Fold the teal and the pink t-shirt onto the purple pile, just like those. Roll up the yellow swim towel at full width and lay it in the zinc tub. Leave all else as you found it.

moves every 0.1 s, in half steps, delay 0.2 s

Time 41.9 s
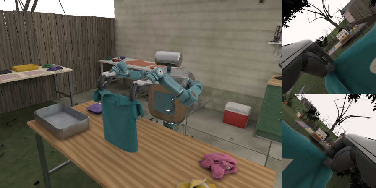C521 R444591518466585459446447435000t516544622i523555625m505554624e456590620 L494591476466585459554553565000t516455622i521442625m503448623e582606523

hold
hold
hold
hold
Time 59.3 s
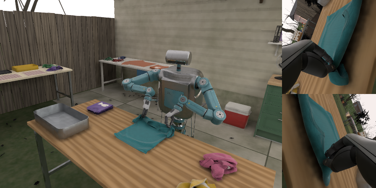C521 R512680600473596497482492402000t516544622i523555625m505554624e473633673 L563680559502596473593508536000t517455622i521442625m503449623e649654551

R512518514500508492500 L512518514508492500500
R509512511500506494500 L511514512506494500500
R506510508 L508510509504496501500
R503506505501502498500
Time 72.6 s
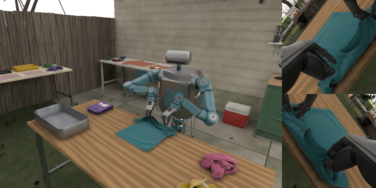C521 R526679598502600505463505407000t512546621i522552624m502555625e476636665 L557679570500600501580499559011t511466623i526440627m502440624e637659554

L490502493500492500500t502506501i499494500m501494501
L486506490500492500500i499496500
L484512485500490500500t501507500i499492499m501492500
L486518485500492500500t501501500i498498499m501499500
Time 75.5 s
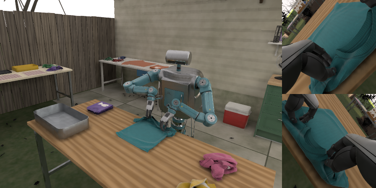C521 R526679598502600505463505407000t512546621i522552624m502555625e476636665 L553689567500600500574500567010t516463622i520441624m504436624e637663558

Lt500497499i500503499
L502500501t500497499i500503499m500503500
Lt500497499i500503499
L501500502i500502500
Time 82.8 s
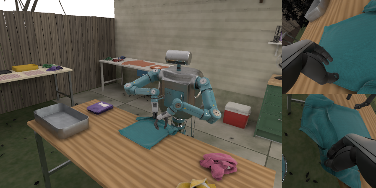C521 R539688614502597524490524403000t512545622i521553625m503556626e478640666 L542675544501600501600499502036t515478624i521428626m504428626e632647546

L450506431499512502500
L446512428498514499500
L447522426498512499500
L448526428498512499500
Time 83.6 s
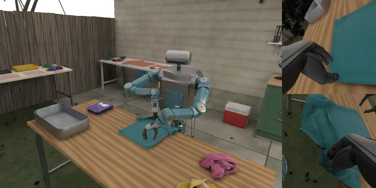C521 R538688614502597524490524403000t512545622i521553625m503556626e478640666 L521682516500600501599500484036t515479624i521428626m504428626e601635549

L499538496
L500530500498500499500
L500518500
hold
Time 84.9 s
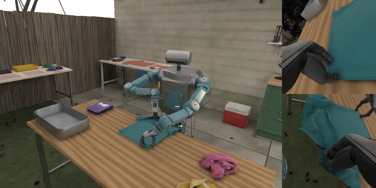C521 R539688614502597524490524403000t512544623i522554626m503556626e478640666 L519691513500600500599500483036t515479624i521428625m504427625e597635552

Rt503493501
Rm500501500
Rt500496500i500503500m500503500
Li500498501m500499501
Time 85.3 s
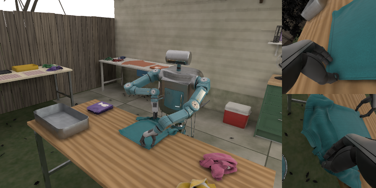C521 R539688614502597524490524403007t515536624i521557626m504558625e478640666 L519691513499600500599501483036t515479624i521428625m504427625e597635552

hold
hold
Rt500497500i500503500m500503500
hold
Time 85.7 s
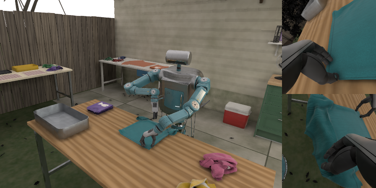C521 R539688614502597524491524403012t515533624i521560626m504560625e478640666 L519690513499600500599501483037t515479624i521427626m504428626e597635551

R500498500t500498500 Li499499500
hold
Rt500497500i500503500m500503500
R498496499
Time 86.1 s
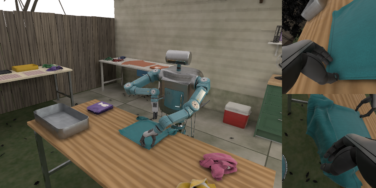C521 R539687614502597524490524403017t515531624i521562626m504563625e478640666 L519690513499600500599501483037t515479624i521427626m504428626e597635551

R495484496498500499500t500495500i500505500m500504500e494484500
R489464495494498500500t500496500i500504500m500504500e487474502 Li501500500
R482456490489498501500t500496500i500504500m500504500e485472508
R476462489489498501500i500503500m500503500
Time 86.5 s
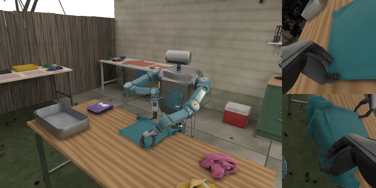C521 R538684613502598522491522403026t515526624i521567626m504567625e476637666 L519690513499600500599501483037t515479624i521427626m504428626e597635552

R472472483489496501500t500497500m500502500 Lm500498500
R464484479491496502500
R458492473492496500500i500502500m500501500
R451494467492494500500i500501500m500501500
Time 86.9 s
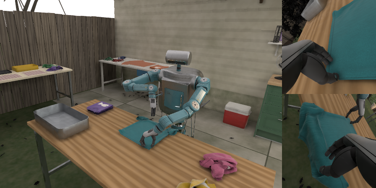C521 R531677610501599515493515401032t515523624i521570626m504570625e473633670 L519691513499600500599501483037t515479624i521427626m504427625e597635551

R442494462491494502500i500501500m500501500
R436494456491494502500m500501500 Lm500499500
R433494453492492500500t501499500i500501500m500501500
R429496450492492500500e493482517
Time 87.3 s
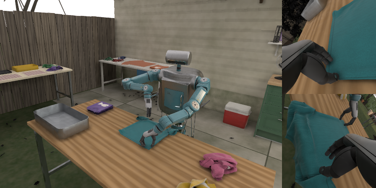C521 R520676602500600509497509400034t515523624i521571626m504571625e471630676 L519691513499600500599501483037t515479624i521427626m504427625e597635551

R428496447492492500500e495484509
R429498445492492500500t500499500e498488499
R429498444492494500500
R433498445494494500500 Li500500499m500500501
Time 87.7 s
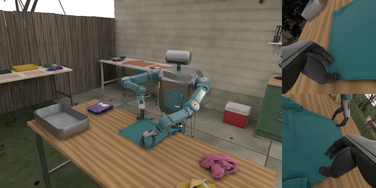C521 R505675590500600503504503400035t515522624i521572626m504572625e470627678 L519691513499600500599501483037t515479624i521427626m504427625e597635552

R437498446496492501500
R438500448498492501500
R441504445499492502500
R439508440500492500500
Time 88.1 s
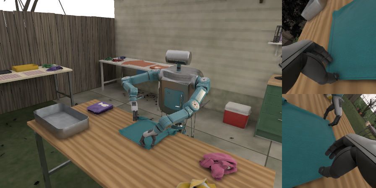C521 R491675579500600500509500400036t515521624i521572626m504572625e471626673 L519691513499600500599501483037t515479624i521427625m504427625e596635552

R437516438500492500500 Li500500501
R437524438498492501500
R444532444499494502500
R455536455499494502500
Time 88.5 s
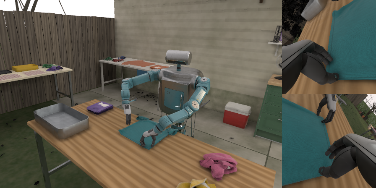C521 R477679564500600500516500401036t515521624i521572626m504572625e475627661 L519691513499600500599501483037t515479624i521427625m504427626e596635552

R469540470
R484542485
R493540496
R498536499
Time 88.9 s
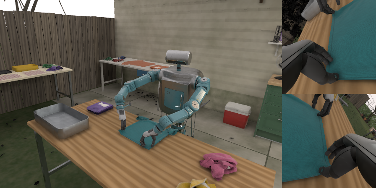C521 R471686559500600500518500402036t515521624i521572626m504572625e481631651 L519691513499600500599501483037t515479624i521427625m504427626e596635552

R500524500500500500500 Lm500500499
hold
R500504500m500501500
hold
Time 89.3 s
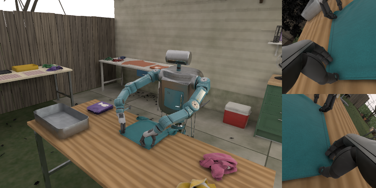C521 R471691559500600500518500402036t515521624i521572625m504572625e482633651 L519691513499600500599501483037t515479624i521427625m504427625e596635552

Ri500501500 Lm500500501
Ri500499500 Lt500498500i500502500m500501501
Rt500505499i500497499m500499500 Lt501497500m500500501
Rt500510499i500494499m500498500 Lt501492499i500506499m500502499
Rt501512498i500492499m500497500 Lt501488498i500508498m500504499
Rt501510498m500497499 Li500508498
Rt500507498i500494499m500496499 Lt500492498i500506499m500503500
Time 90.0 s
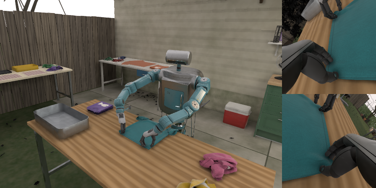C521 R471691559500600500518500402025t516529623i521567625m504570625e482633651 L519691513499600500599501483026t516472623i521432625m504429625e596635552

Rm500496500 Li500504500m500503500
Rt500503499i500496499 Lt500497499i500503500m500503500
Rt500503500m500498500 Lt500497500i499503500m500503500
Rt500503500i500497500m500498500 Lt500497500i499503500
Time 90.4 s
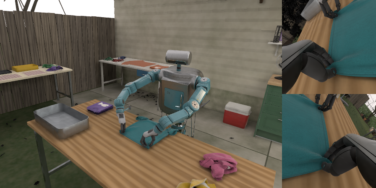C521 R471691559500600500518500402014t516535622i521562624m504566624e482633651 L519691514500600500599500483014t516464622i521438624m504433624e596635552

Rt500503500i500497500m500498500 Li500503500m500502500
Rt500503500i500497500m500497500 Lt500497500i500504499m500503500
Rt500503500i500497500m500497500 Lm500503500
Ri500497499 Lt500497499i500504499
Rt500503499i500496499m500497500 Lt500497499m500503499
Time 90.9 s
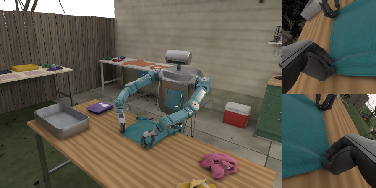C521 R471691559500600500518500402008t516539622i521559624m504564624e482633651 L519691514500600500599500483008t516461622i521441624m504436624e596635552

Rt500503499m500497499 Lm500503500
hold
Ri499498500m500497500 Lt500498500i500503500
hold
Rt500503499i500497499 Lt500497499m500502499
Ri500497499m500498499 Lt500496499i500504499m500503499
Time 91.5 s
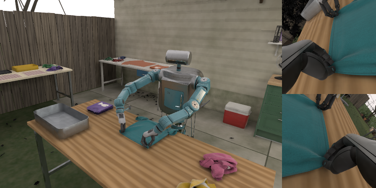C521 R471691559500600500518500402002t516541622i521556624m504559624e482633651 L519691514500600500599500483002t516459622i521443624m504440624e596635552

Rt500504499
Ri500497499
Lm500502500
Lt500496499i499504499
hold
Rm500498500 Li499505499m500502500
Lt501495498i500505498
Lm500502499
Rt500504499i499496499 Li500505498m500503499
hold
R499498498 L500500500m500502500
R497496495t500505499m500498500 L500498500
R496494493i500495499 L500496500
R496492493 L500492500
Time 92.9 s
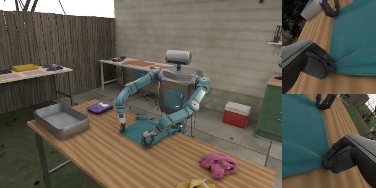C521 R471691559500600500518500402001t516541622i520556624m504558624e482633650 L519691514500600500599500483001t516459622i521444624m504442624e597635552

R496492493t501506498i500494498m500498499 L498492499
R498494493i500494498 L498492499
R497494495
Rm500499500 L500496500
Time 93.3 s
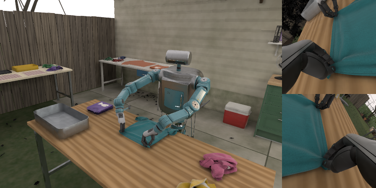C521 R470689557500600500518500402000t516541623i521556625m504556624e483632648 L519689514500600500599500483000t516459622i521444624m504443624e597634551

hold
hold
hold
hold
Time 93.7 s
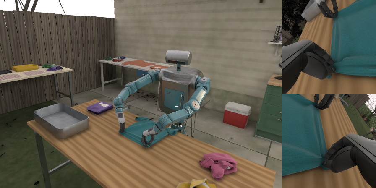C521 R470689557500600500518500402000t516541623i521556625m504555624e483632648 L519689514500600500599500483000t516459622i521444624m504443624e597634551

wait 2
B501500500
B509500500
B524500500
B539500500
B549500500
B551500500
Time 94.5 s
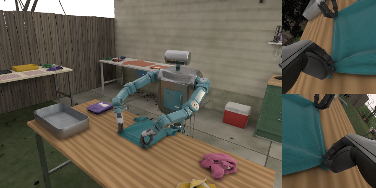C521 R464688550500600500518500402000t516541623i521556625m504555624e477632641 L513688507500600500599500483000t516459622i521444624m504443624e591634544

B546500500
B535500500
B520500500
hold
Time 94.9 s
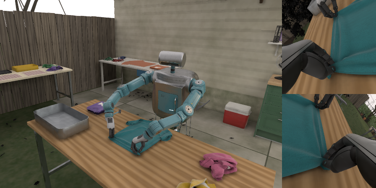C521 R451689534500600500518500402000t516541623i521556625m504555624e464632625 L500689491500600500599500483000t516459622i521444624m504443624e578634528

hold
hold
hold
hold
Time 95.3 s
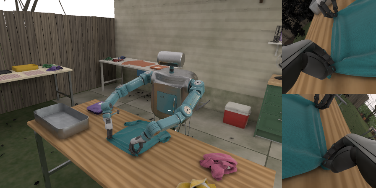C521 R450688533500600500518500402000t516541623i521556625m504555624e463632624 L499688490500600500599500483000t516459622i521444624m504443624e577634527

hold
hold
hold
hold
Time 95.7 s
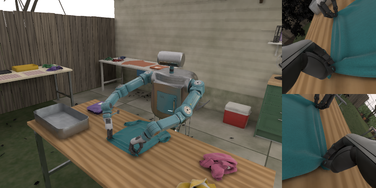C521 R450689533500600500518500402000t516541623i521556625m504555624e463632624 L499689490500600500599500483000t516459622i521444624m504443624e577634527

R500506500 L500506500
R500512500 L500512500
hold
R500504500
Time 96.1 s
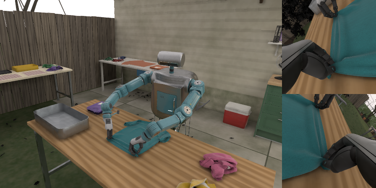C521 R450690533500600500518500402000t516541623i521556625m504555624e464632624 L499690490500600500599500483000t516459622i521444624m504443624e577635528

Rt500504499i500496499
Rt500497501i500501500m500504501 Lt500495499
Rt499492502i500505501m500506502 Lt500498500i500503499m500499500
Rt499491502 Lt500504501i500499500m500498500
Ri500504500 Lt499508502i500496501m500496501
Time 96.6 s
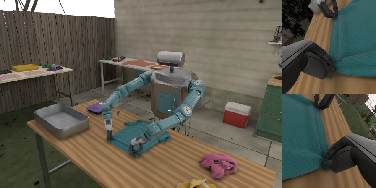C521 R450690533500600500518500402007t515537624i521559625m504559625e464633624 L499690490500600500599500483001t516459623i521444624m504442624e577635528

Rt500497500 Lt499509502i500495501
Lt500506501
Rt501499500i500502500m500502500 Lt500504500i500497500m500498500
Rt500496500i500504500m500504500 Lt500504500i500496500m500496500
